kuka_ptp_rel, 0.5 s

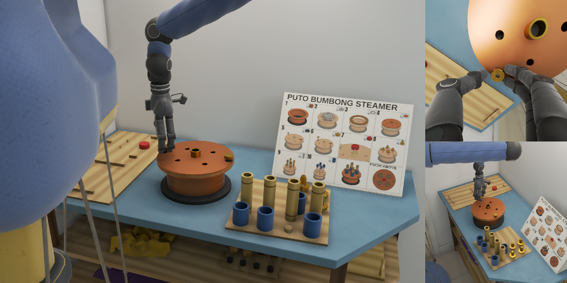R joints 89 35 -120 115 -63 -13 -37, 610 -170 141, 0 -1 -100, -91 -40 1, 33, tips 0 -28 176, 15 27 178, -15 27 178. Torso joints 903. Base. Camera -616 -450 696, 91 9 -40, 10 -100 0

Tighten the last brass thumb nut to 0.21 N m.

PTP_REL {A1 3.38, A2 -2.07, A3 -5.15, A4 0.64, A5 3.98, A6 0.92, A7 -51.01}
GRIP(32.8)
